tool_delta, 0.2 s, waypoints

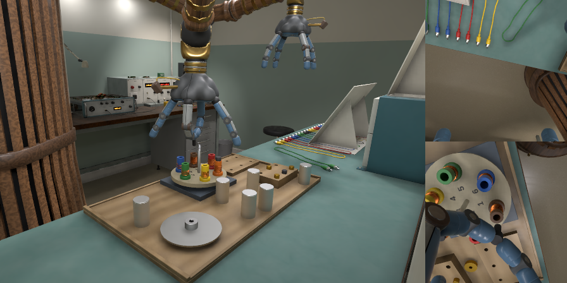R -45 202 770, 0 100 0, 24 0 97, 9, tips 0 -15 162, 126 0 173, 1 14 163, -121 0 175. L 303 -8 1148, 0 100 0, 31 0 -95, 195, tips 0 110 179, 110 0 179, 0 -110 179, -110 0 179. Camera 330, 1 26 96, 100 -3 0

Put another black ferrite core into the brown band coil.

R500500502500500500491t500505497i500500500m499492495r500500500 L500500500
